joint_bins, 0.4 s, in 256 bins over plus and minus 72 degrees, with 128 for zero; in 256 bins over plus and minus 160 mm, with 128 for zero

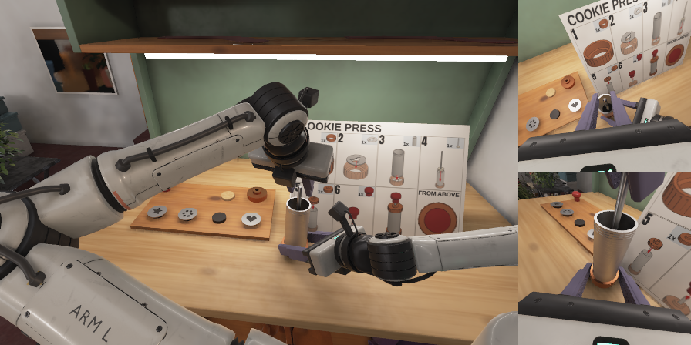R joints 93 -16 -105 84 -142 48 -102, 451 313 21, 52 62 -58, 77 -64 0, 63. L joints -22 103 49 128 93 -74 40, 454 313 182, 59 -9 -80, -15 -99 0, 28. Torso joints 277. Base. Camera -8 272 492, 83 24 -51, 27 -96 -1

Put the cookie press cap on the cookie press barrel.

128 128 128 128 128 128 128 106 132 132 129 103 142 118 103 135 128 128 128 128
